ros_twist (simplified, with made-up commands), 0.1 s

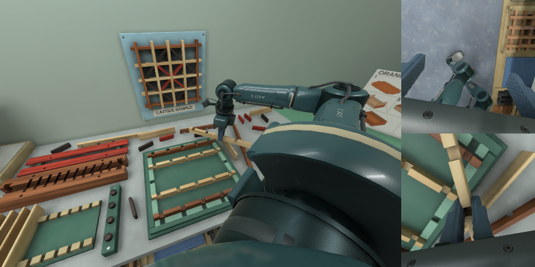R 339 -507 83, 1 0 -100, 29 -96 0, 11. L 308 387 147, 0 0 -100, 72 -69 0, 110. Base. Head -50 38. Camera 85 -66 492, 51 -60 -62, -77 -64 0

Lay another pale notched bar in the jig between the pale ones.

right_twist: {linear: {x: 0.007, y: 0.281, z: 0.003}, angular: {x: 0.01, y: -0.02, z: 1.15}}
right_gripper: {position: 0.000}
left_twist: {linear: {x: 0.000, y: 0.000, z: 0.000}, angular: {x: 0.00, y: 0.00, z: 0.00}}
left_gripper: {position: 0.110}
cmd_vel: {linear: {x: 0.000, y: 0.000}, angular: {z: 0.00}}
head: {pan: 0.00, tilt: 0.00}
